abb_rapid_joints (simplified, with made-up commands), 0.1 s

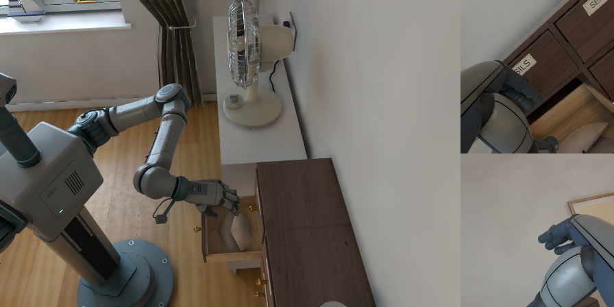R joints 150 94 108 125 -58 -59 95, 289 -208 1549, 50 86 -15, 70 -30 64, 93, tips 15 -10 122, 21 103 119, 4 105 123, -13 105 119, -28 101 98. L joints 111 40 89 108 -92 -121 128, 603 129 1193, 38 18 -91, -82 -40 -42, 48, tips 15 -16 122, 21 -79 123, 4 -79 123, -13 -79 119, -28 -81 107. Torso joints 837. Camera 835 -261 2050, -29 54 -79, 89 45 -2
T_ROB_R: MoveAbsJ [150.5,93.8,108.4,125.2,-57.6,-59.4,94.6], v10, fine, tool0;
T_ROB_R: g_MoveTo 93.1;
T_ROB_R: Set_thumb [14.8,-9.7,122.0];
T_ROB_R: Set_index [21.3,103.4,119.1];
T_ROB_R: Set_middle [3.9,105.1,122.9];
T_ROB_R: Set_ring [-12.6,105.4,119.5];
T_ROB_R: Set_little [-28.4,101.5,98.4];
T_ROB_L: MoveAbsJ [110.7,39.5,89.3,108.0,-91.5,-121.0,128.2], v10, fine, tool0;
T_ROB_L: g_MoveTo 47.8;
T_ROB_L: Set_thumb [14.6,-16.3,121.9];
T_ROB_L: Set_index [21.3,-79.2,123.2];
T_ROB_L: Set_middle [3.6,-78.9,122.7];
T_ROB_L: Set_ring [-12.8,-79.3,119.1];
T_ROB_L: Set_little [-28.0,-80.6,106.7];
Set_torso [836.6];

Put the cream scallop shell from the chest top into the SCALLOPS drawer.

T_ROB_R: MoveAbsJ [150.5,93.5,108.5,124.9,-57.6,-59.5,94.7], v20, fine, tool0;
T_ROB_L: MoveAbsJ [111.1,41.4,92.3,112.2,-98.5,-117.1,122.8], v200, fine, tool0;
T_ROB_L: g_MoveTo 47.6;
T_ROB_L: Set_thumb [14.7,-16.1,121.9];
T_ROB_L: Set_index [21.2,-79.1,123.2];
T_ROB_L: Set_middle [3.7,-78.6,123.4];
T_ROB_L: Set_ring [-12.8,-79.1,119.1];
T_ROB_L: Set_little [-28.0,-80.7,106.5];
Set_torso [835.2];
